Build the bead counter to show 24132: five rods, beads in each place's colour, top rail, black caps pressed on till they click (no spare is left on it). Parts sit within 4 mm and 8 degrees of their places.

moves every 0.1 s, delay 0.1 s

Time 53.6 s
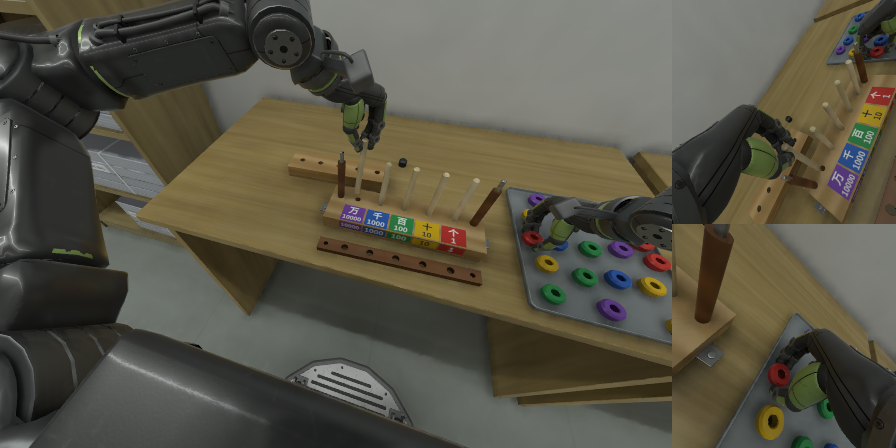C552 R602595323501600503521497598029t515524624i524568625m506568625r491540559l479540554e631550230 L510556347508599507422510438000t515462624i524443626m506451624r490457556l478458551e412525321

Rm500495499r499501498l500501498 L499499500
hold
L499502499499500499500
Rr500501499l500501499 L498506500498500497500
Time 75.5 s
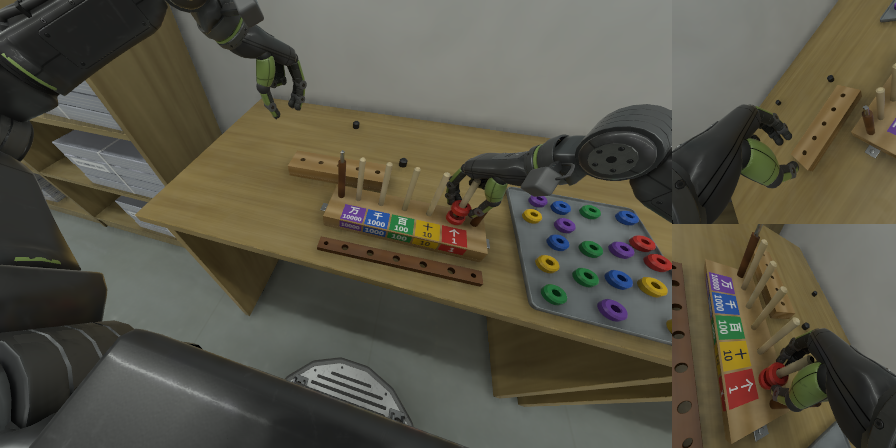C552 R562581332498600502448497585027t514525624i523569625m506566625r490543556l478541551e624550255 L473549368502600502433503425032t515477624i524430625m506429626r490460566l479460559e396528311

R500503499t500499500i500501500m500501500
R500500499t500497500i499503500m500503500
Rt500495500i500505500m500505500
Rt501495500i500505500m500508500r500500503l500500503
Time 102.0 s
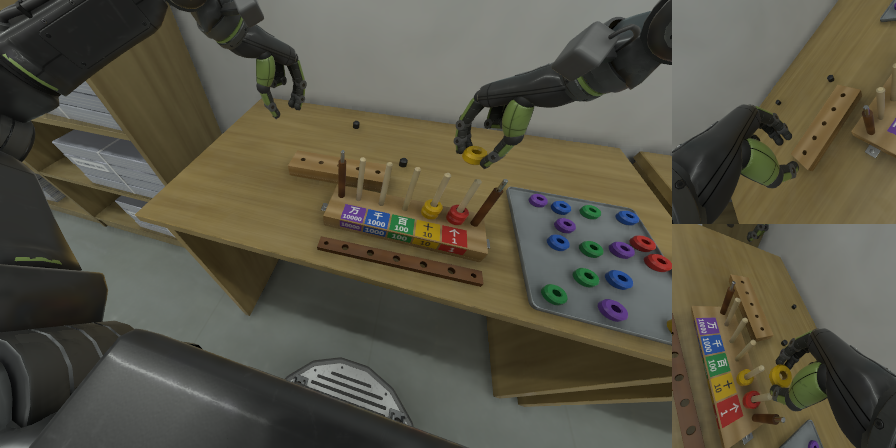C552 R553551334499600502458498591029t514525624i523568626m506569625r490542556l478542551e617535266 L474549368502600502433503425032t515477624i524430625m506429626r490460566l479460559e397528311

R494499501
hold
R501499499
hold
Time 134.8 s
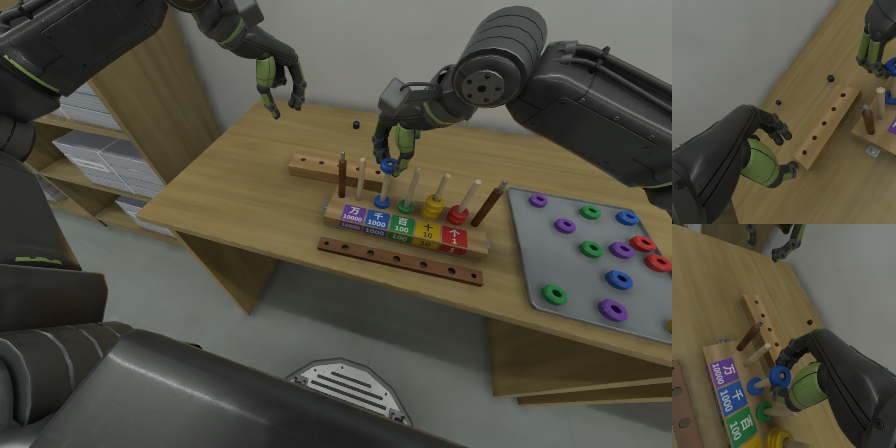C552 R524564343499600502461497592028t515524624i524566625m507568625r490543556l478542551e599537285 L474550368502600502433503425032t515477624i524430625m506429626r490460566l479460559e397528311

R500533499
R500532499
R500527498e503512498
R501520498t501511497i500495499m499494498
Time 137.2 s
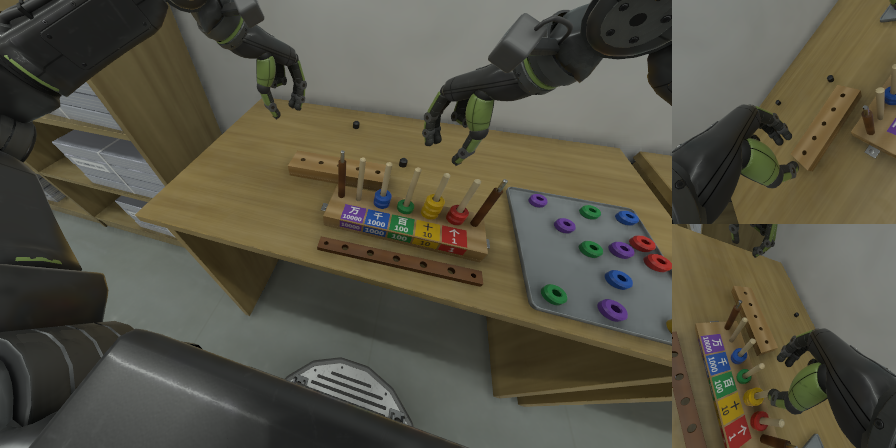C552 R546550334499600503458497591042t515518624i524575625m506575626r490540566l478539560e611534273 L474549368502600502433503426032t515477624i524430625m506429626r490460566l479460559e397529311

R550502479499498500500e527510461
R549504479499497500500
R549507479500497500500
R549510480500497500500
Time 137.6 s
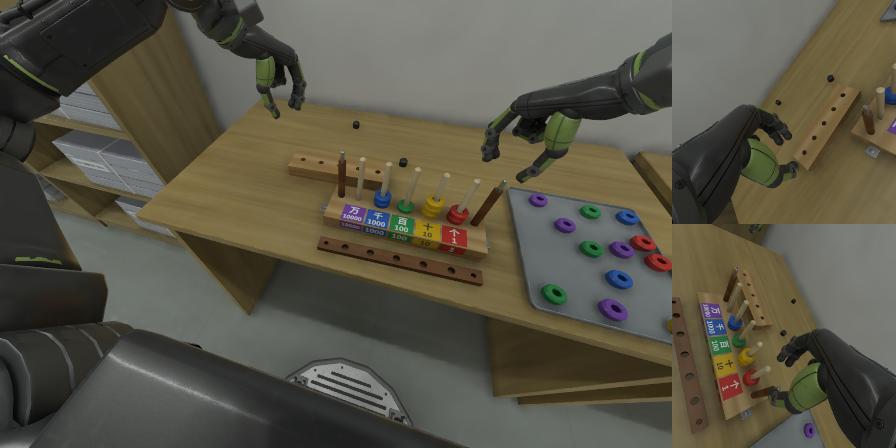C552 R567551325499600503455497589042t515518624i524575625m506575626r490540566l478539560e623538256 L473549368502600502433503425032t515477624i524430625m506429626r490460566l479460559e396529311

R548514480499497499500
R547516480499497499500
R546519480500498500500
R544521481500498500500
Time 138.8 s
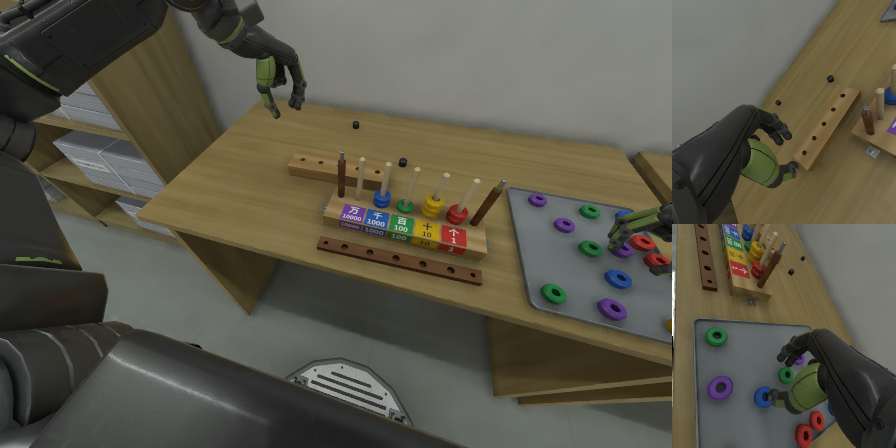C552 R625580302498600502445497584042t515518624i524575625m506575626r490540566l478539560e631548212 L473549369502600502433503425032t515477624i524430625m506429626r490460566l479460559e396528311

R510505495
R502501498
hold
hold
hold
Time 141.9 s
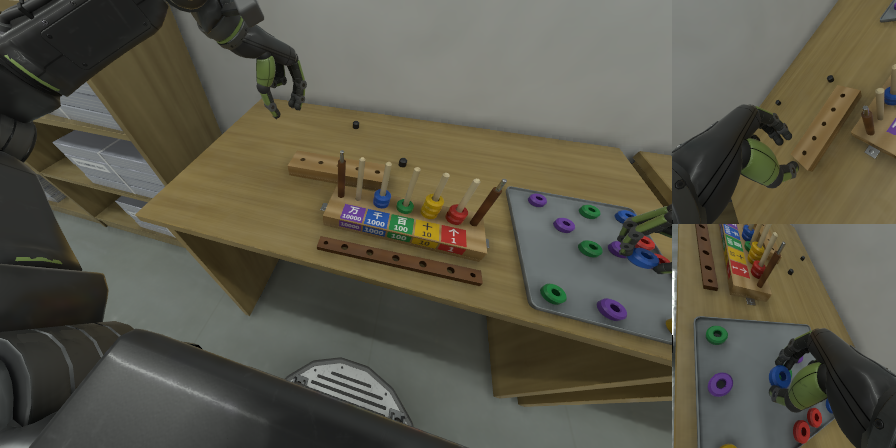C552 R623576302498600502445497584029t515523624i524566625m507568625r490540561l479540555e631547212 L473549369502600502433503425032t515477624i524430625m506429626r490460566l479460559e396529312

R461469516500502500500i499495499m499493498r500501497l500500498
R460470516501502500500
R458472516t500512498r500501498l500501498
R457475516500502500500
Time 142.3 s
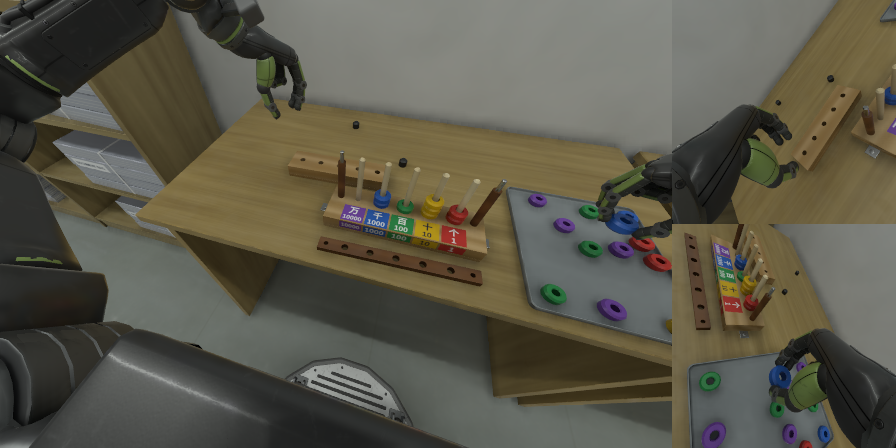C552 R606562310499600502448497585029t515523624i524565625m506568625r490541558l479540553e632546223 L473549369502600502433503425032t515477624i524430625m506429626r490460566l479460559e396529311

R456479517r499501499
R454483518500502501500l500501499e494491534
R453487518501502501500e491490536
R453490518501502500500t500513497r500501499e489490536
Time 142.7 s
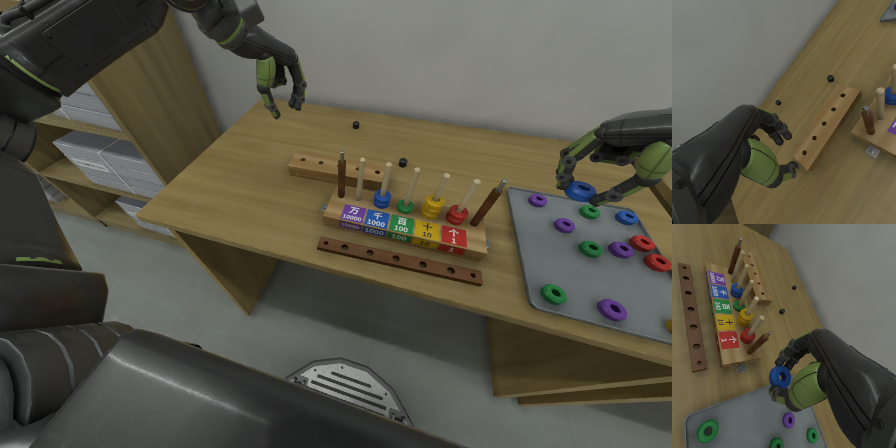C552 R587554317499600502450498587028t515523625i524565625m506568625r490542557l478541551e630543239 L473550368502600502433503425032t515477624i524430625m506429626r490460566l479460559e396529311

R452493518500502500500m500493497
R452496518500502500500m500492497r500501499
R452498518501502500500i499495498
R453499518501502501500t500514497
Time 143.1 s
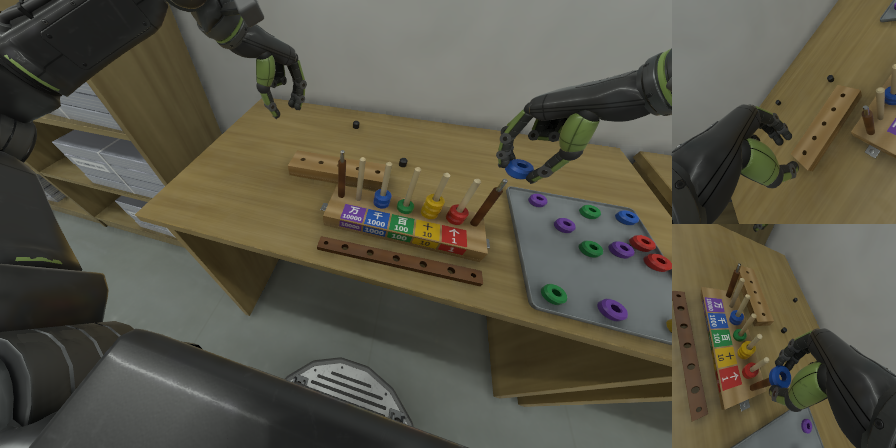C552 R566551326499600502453498588028t515524624i524565625m506568625r490542556l478542551e624539256 L473549368502600502433503425032t515477624i524430625m506429626r490460566l479460559e397528311

R453499518
R452499518501502500500
R452499517e470488533
R454499517500501500500e469489530
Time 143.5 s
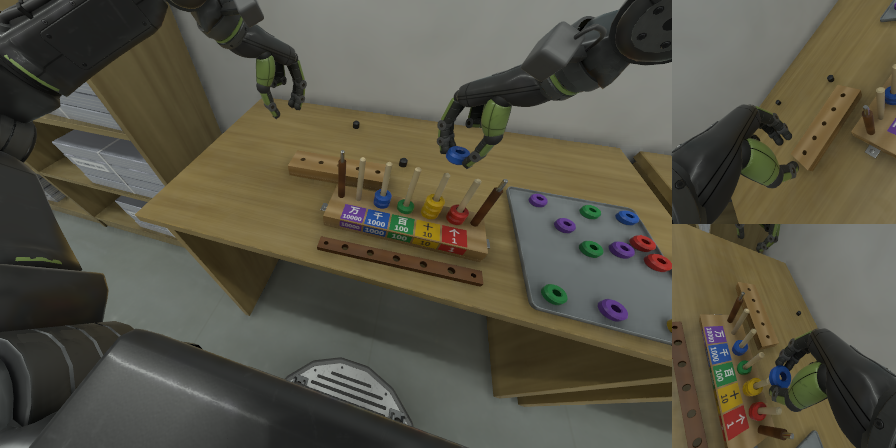C552 R545550334499600502455498589028t515524624i524565625m506568625r490543556l478542551e612536272 L473549368502600502433503425032t515477624i524430625m506429626r490460566l479460559e397528311

R458499516500501501500e468490527
R467500512
R477499508
R489498503
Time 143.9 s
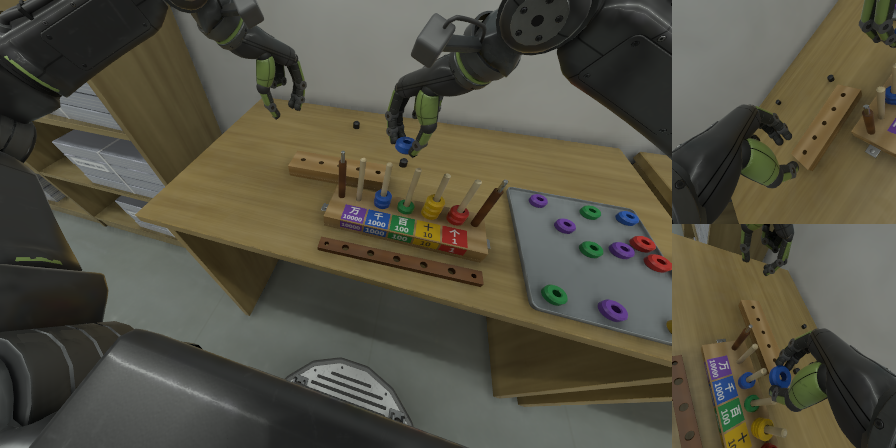C552 R527551341499600502457498590028t515524624i524565625m506568625r490543556l478542551e600531283 L474550368502600502433503425032t515477624i524430625m506429626r490460566l479460559e397529311

R498498500501500500500
Rt499515496i499494499
hold
hold
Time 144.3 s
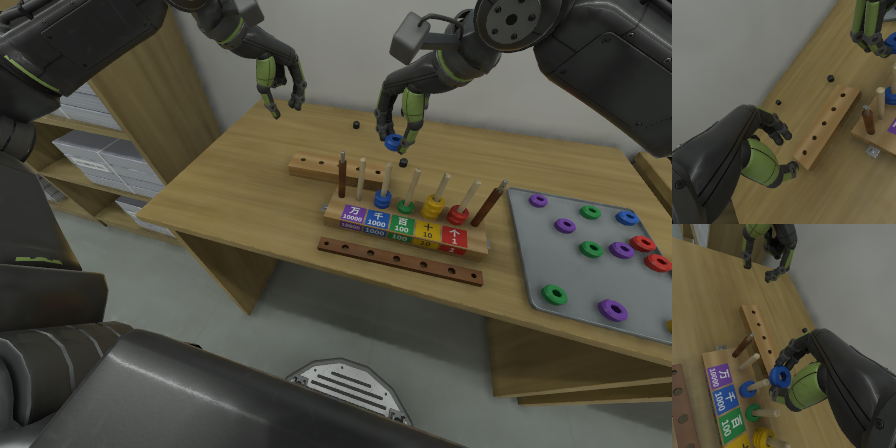C552 R524551343499600502457497590028t515524624i524565625m506568625r490543556l478542551e597531285 L474550368502600502433503425032t515477624i524430625m506429626r490460566l479460559e397529311

hold
R501500498
R502500498
R502499498
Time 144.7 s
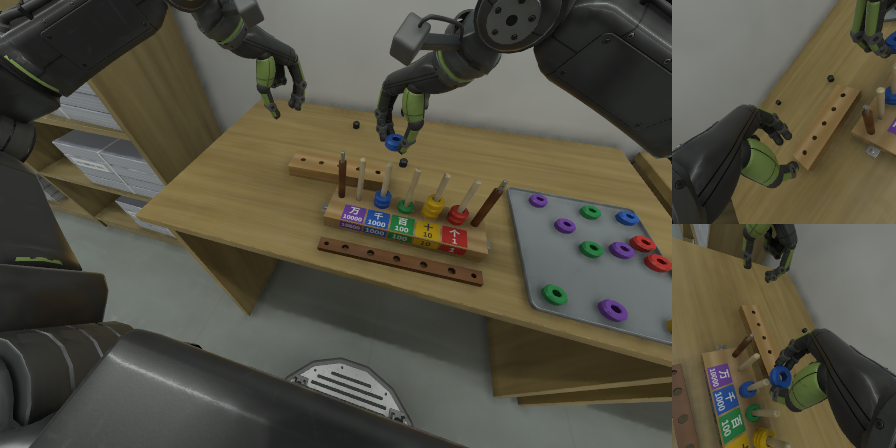C552 R524551343499600503457497590028t514524624i523565625m506568625r490543556l478542551e597531285 L474550368502600502433503425032t515477624i524430625m506429626r490460566l479460559e397529311

hold
hold
R500507499
R499516499501500499500
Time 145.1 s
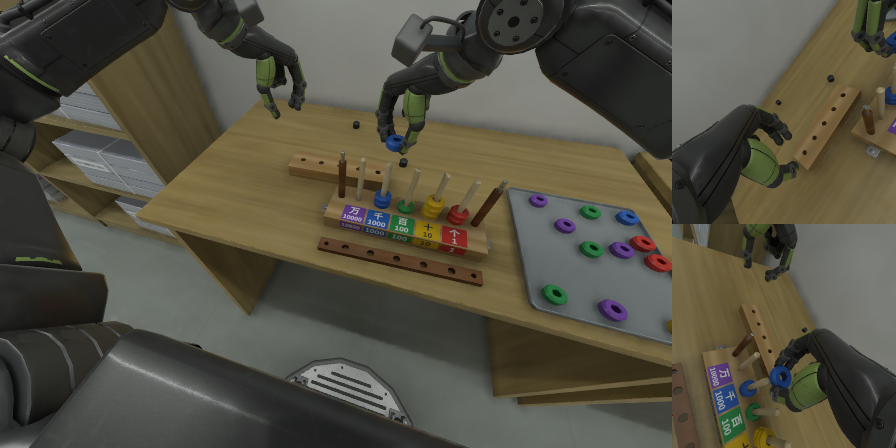C552 R524551343499600503457497590028t514524624i523565625m506568625r490543556l478542551e598531285 L474550368502600502433503425032t515477624i524430625m506429626r490460566l479460559e397529311

R499520499
R499520499501500500500
R500522499
R501526498
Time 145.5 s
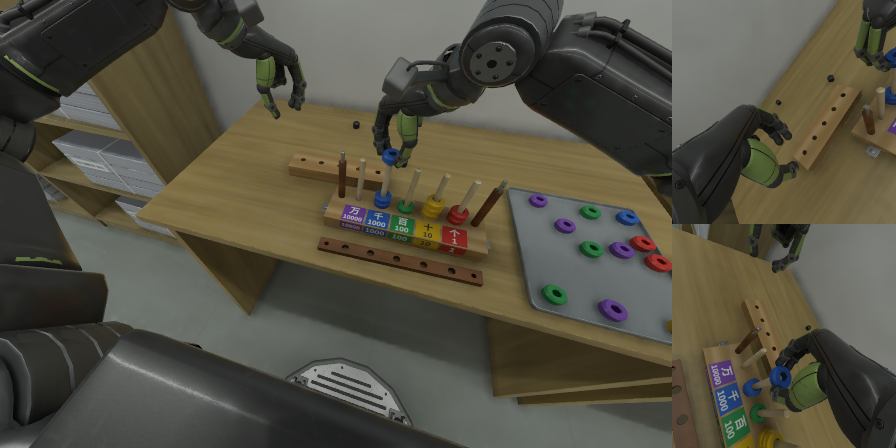C552 R524559343500600504457497590028t514524624i523565625m506568625r490543556l478542551e599536285 L474550368502600502433503425032t515477624i524430625m506429626r490460566l479460559e397529311

R501530498
R500534498
R500530499
R500523499t500511498i500496499m500493498
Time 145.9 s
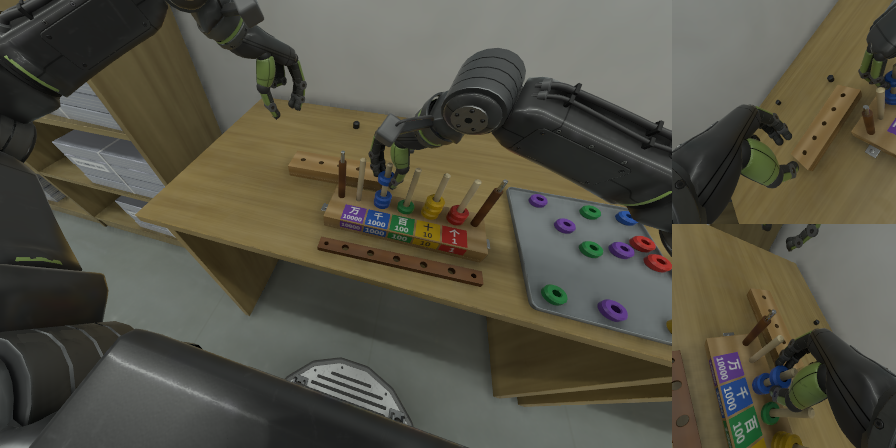C552 R524573343500600504457496590028t514524624i523565625m506568625r490543556l478542551e600543284 L474550368502600502433503425032t515477624i524430625m506429626r490460566l479460559e397529311

R501512498t500504499i500499499m500498499e502504499
R501504498t500499500i500501500m500501500
Rt500497500i500503500m500503500
Rt500495500i500505500m500505500
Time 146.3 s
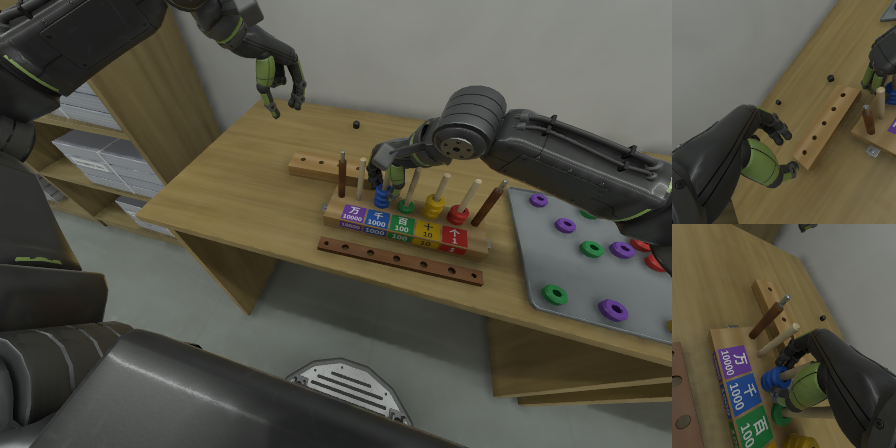C552 R524579343500600504457496590030t514522624i524566625m506569625r490543556l478542551e601546284 L473549368502600502433503425032t515477624i524430625m506429626r490460566l479460559e397528311

Rt500495500i500508500m500506500r500498504l500498504
Rt501498500m500503500r500499504l500499503
R501497499r500498507l501498506
R501487499r500499505
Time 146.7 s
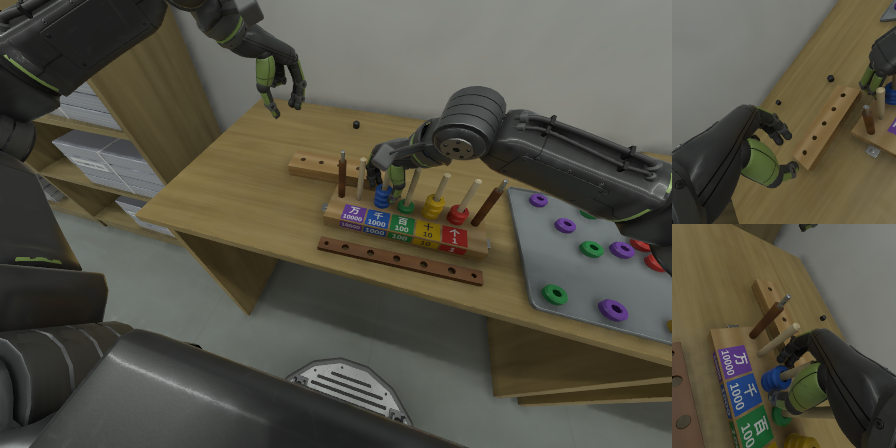C552 R524579343500600504457497590042t514518624i524574625m506575625r490541559l478540554e601546284 L474549368502600502433503425032t515477624i524430625m506429626r490460566l479460559e397528311

R501475500t500501500r500499504l500500503
R500462500r500500502l500500502
R501454499r500500502
R504450499m501500500
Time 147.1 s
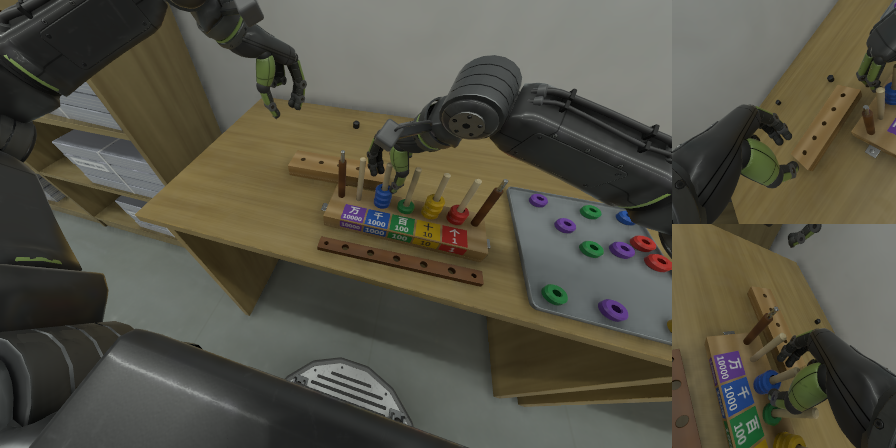C552 R524569343500600504457496590041t515519624i524575625m506575625r490540564l478539558e600541284 L474549368502600502433503425032t515477624i524430625m506429626r490460566l479460559e397528311

R511453499500501500500l501500501
R527467498500503500500e510483489
R543483497500505500500e522493481
R551494497500507500500e527502477
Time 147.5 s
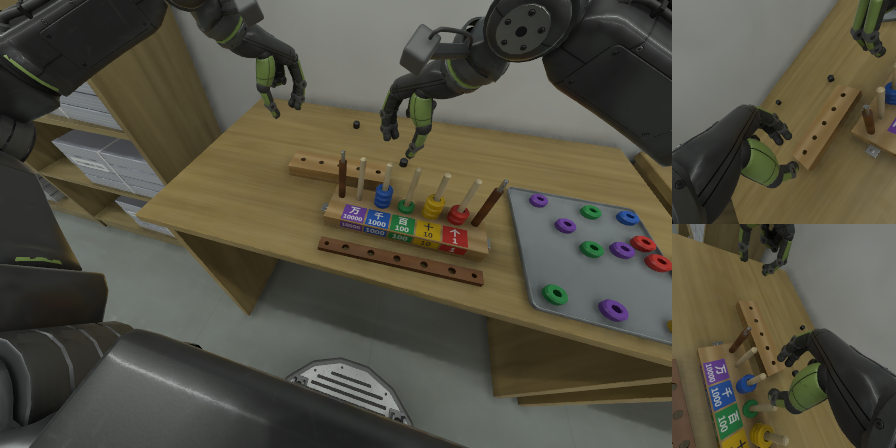C552 R529551343500600504459496591041t515519624i524575625m507575625r490540566l479539559e601532282 L474549368502600502433503425032t515477624i524430625m506429626r490460566l479460559e397528311

R553499497500507500500e526506476
R552501497500508500500e524508476
R551501497500509500500e522506475
R551503497500509500500
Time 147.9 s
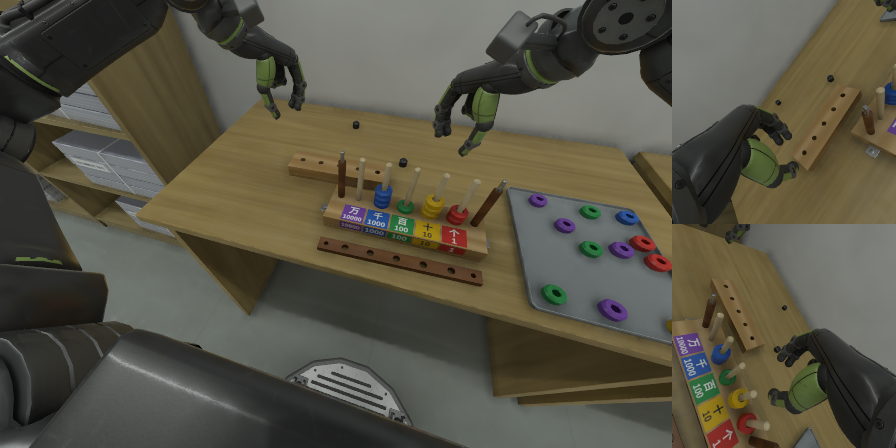C552 R552550342500600504469496595041t515519624i524575625m507575625r490540566l479539559e612534272 L473550368502600502433503425032t515477624i524430625m506429626r490460566l479460559e396529311

R552506497499509500500
R551508497499510499500
R550510497500510499500
R550512497500510500500
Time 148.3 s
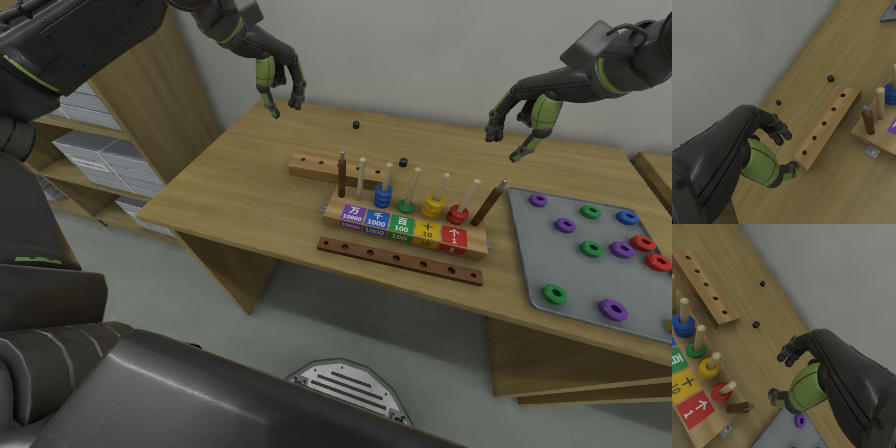C552 R574552341500600503483497598041t515519624i524575625m507575625r490540566l479539559e620537261 L473549368502600502433503425032t515477624i524430625m506429626r490460566l479460559e396529311

R550513497500511500500
R549515497500511500500e510506478
R548516498500511500500e508504481
R548517497500510499500
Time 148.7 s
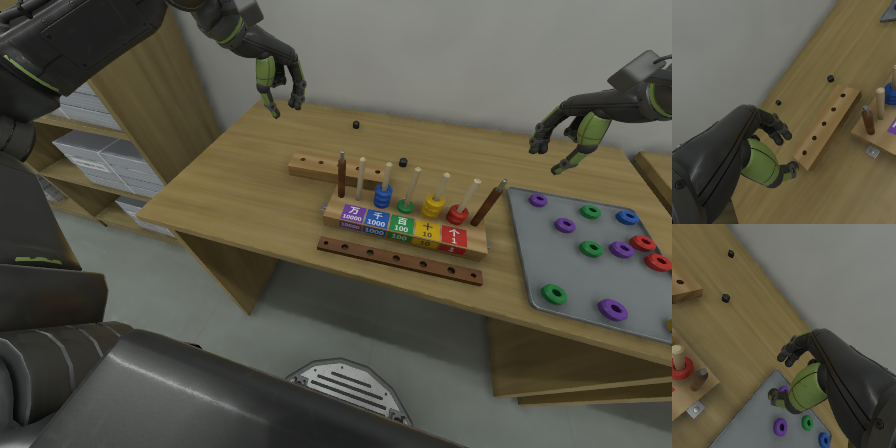C552 R596558340500600503499497600041t515519624i524575625m507575625r490540566l479539559e626541251 L473549368502600502433503425032t515477624i524430625m506429626r490460566l479460559e396528311

R547517497500510499500
R547517497500510500500
R548517497500510500500
R548517497500509500500
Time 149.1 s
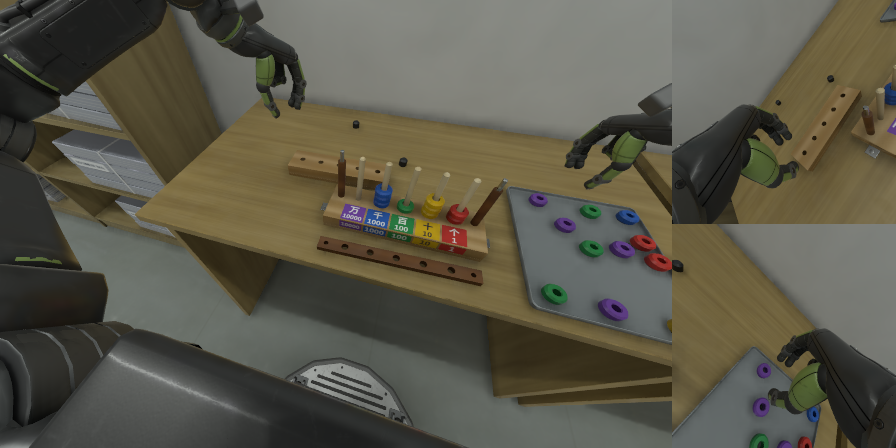C552 R617566339500600503514497599041t515519624i524575625m507575625r490540566l479539559e628544244 L473549368502600502433503425032t515477624i524430625m506429626r490460566l479460559e396528311

R547517497500509500500
R547516497500508499500
R547516497500508499500e501500498
R546516497500507499500e500500502
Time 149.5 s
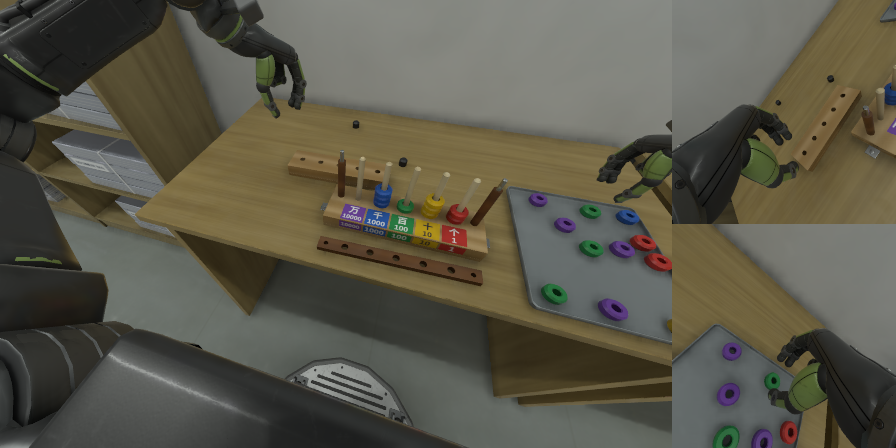C552 R638574338501600502528497596041t515519624i524575625m507575625r490540566l479539559e629547241 L473549368502600502433503425032t515477624i524430625m506429626r490460566l479460559e396528311

R543515497500506499500
R533513498500504500500
R523507499
R511503499500501499500
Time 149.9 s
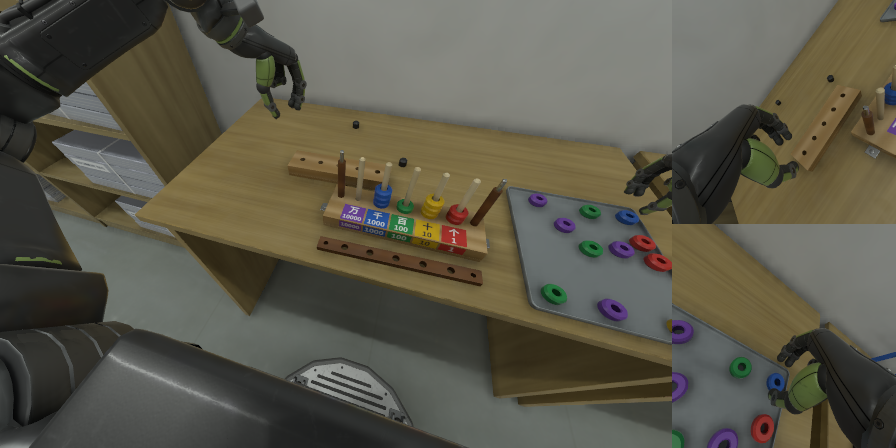C552 R657581337501600502536498593041t515519624i524575625m507575625r490540566l479539559e628548242 L473549368502600502433503425032t515477624i524430625m506429626r490460566l479460559e396529311

hold
R499498499
hold
hold
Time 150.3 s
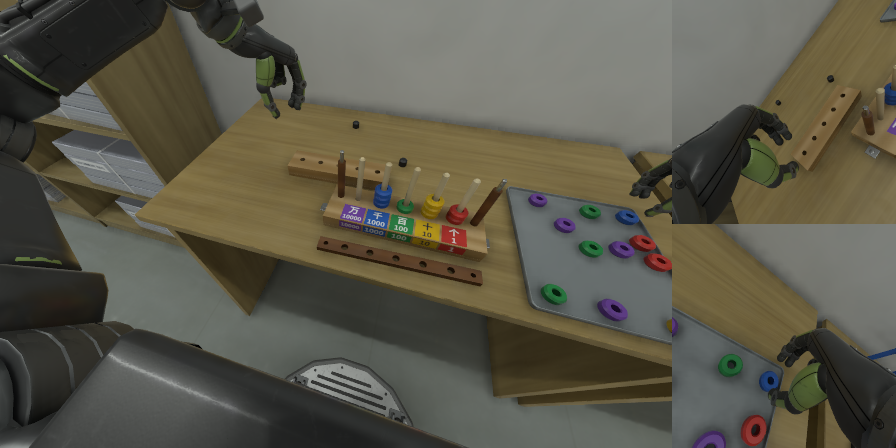C552 R660582337501600502537498593041t515519624i524575625m507575625r490540566l479539559e628548243 L473549368502600502433503425032t515477624i524430625m506429626r490460566l479460559e396528311

hold
R498498500
hold
R498498500
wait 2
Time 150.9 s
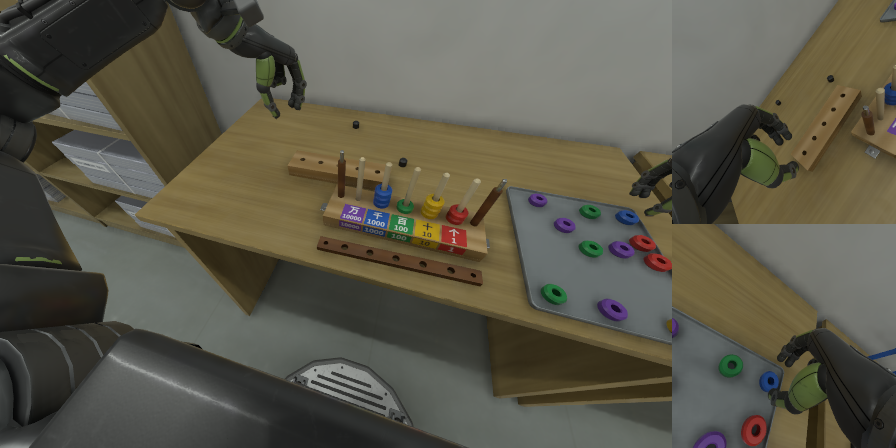C552 R660582338501600502537498593041t515519624i524575625m507575625r490540566l479539559e628548243 L473549368502600502433503425032t515477624i524430625m506429626r490460566l479460559e396528311

hold
R502508499
R504518499
R503521499
R500517499
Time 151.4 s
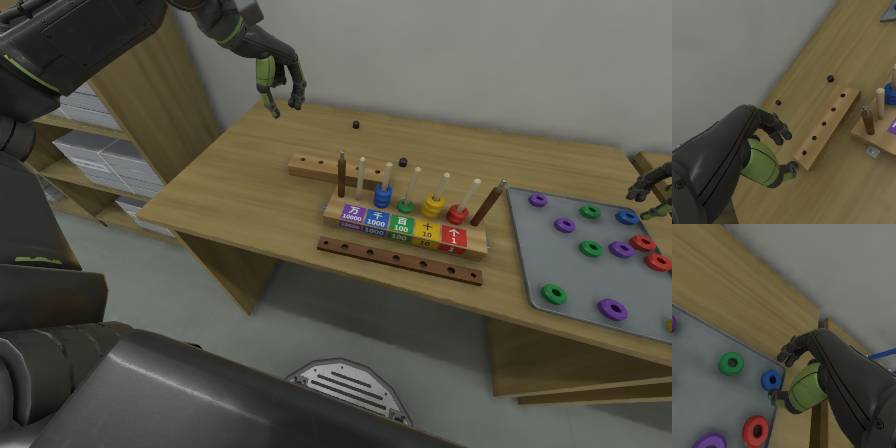C552 R661586338501600502537498593041t515519624i524575625m507575625r490540566l479539559e628550243 L473549368502600502433503425032t515477624i524430625m506429626r490460566l479460559e396528311

R498509496
R497503493
R497500493
R498501495
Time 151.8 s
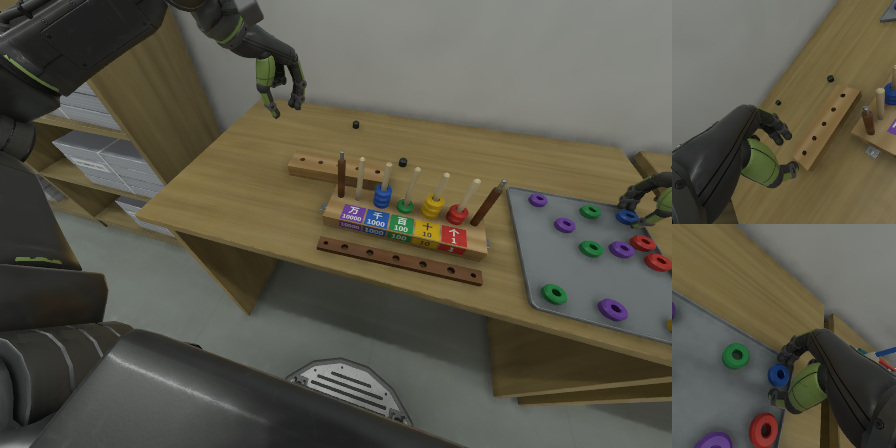C552 R660592336501600502537498593041t515519624i524575625m507575625r490540566l479539559e629552241 L473549368502600502433503425032t515477624i524430625m506429626r490460566l479460559e396528311

R498504497
R499505498t500505500i500496500m500495500
hold
Rt500505500i500496500m500495500
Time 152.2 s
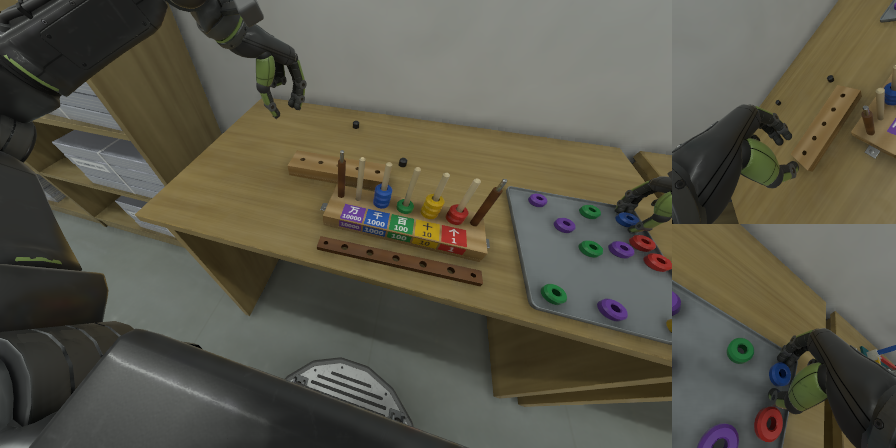C552 R660594335501600502537498593039t515520624i524574625m507574625r490540566l479539559e629552239 L473549368502600502433503425032t515477624i524430625m506429626r490460566l479460559e396528311

R499498500t500504500i500496500m500495500
Rt500499500i500496500m500499500
Ri500496500
Rt500506499i500499500m499497499
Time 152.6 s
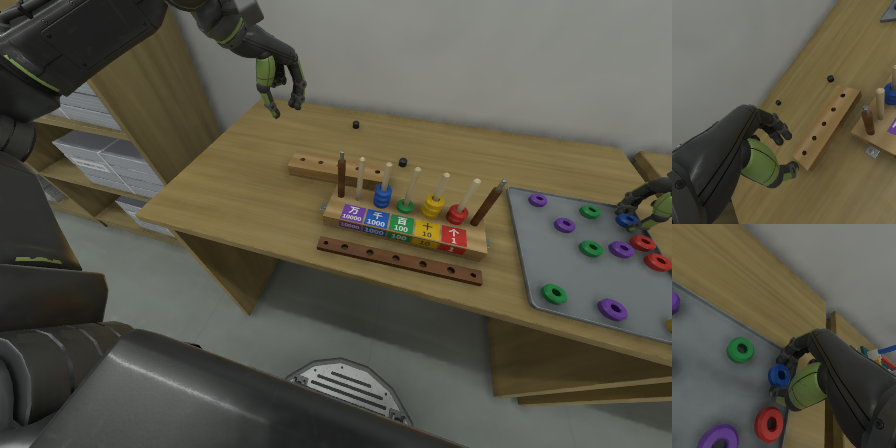C552 R660594335501600502537498593031t515523625i524569625m507569626r490540566l479539559e629553240 L473549368502600502433503425032t515477624i524430625m506429626r490460566l479460559e396528311

R499496499t501513497i499498499m499494498r500500497l500500498
R499486499t501509499i499500500m500496499
R498474500t501508498i499497499r500500497l501500497
R489464501500499500500t500509498i500496499m500495498r500500497
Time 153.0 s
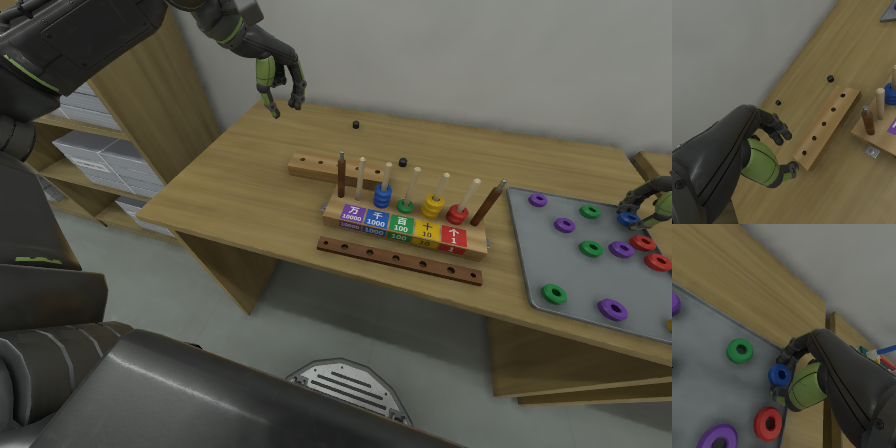C552 R660591335501600502537498593030t515525624i523569625m506569625r490540564l479539558e629552240 L473549368502600502433503425032t515477624i524430625m506429626r490460566l479460559e396528311

R476460501500497500500i500495499m500494498r500500497l501501498
R463467501500495500500t500510498r500500497l500500498e501489496
R454476502500494500500r500500497l500500498e501491497
R449481503500493501500t501512498i499495499m500494498l500500498e500494500
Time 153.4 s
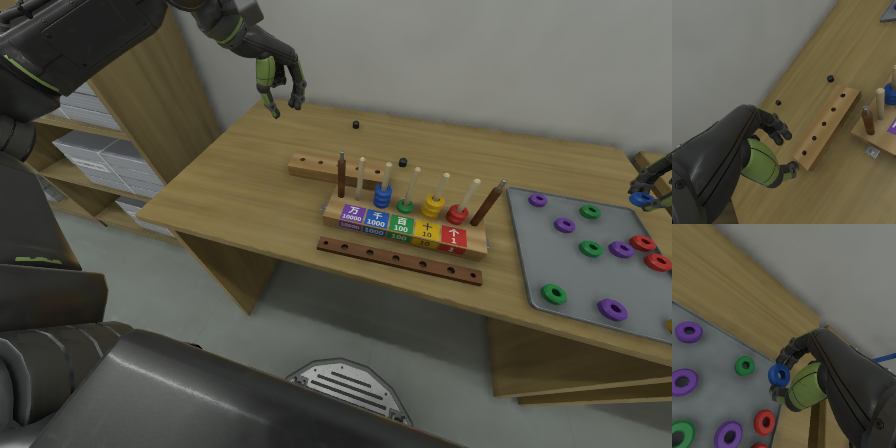C552 R650577336501600502533497594029t515525624i524569625m506568625r490540560l479540555e629547239 L473549368502600502433503426032t515477624i524430625m506429626r490460566l479460559e396529311

R448482503500493501500t501513497i499494499m500493498r500501498l500501498
R449482502500492501500t501514497r500501498l500501498
R449482502500491500500
R448482502500491500500r499501499l500501499
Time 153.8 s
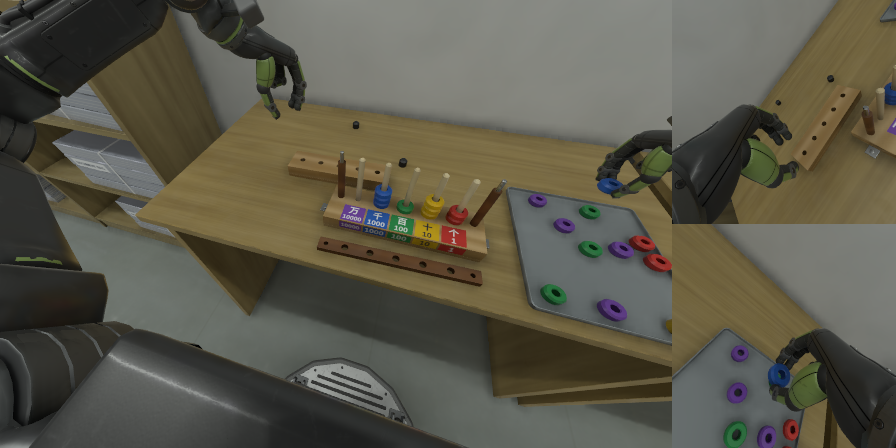C552 R628569337501600502522497597029t515525624i524569625m507568625r490541558l479540552e629545240 L473550368502600502433503425032t515477624i524430625m506429626r490460566l479460559e396529311

R449481502500491501500l500501499
R449481503500490501500e495492515
R449482503500490501500t500513497r500502499e493490519
R449483502500490500500e492492520
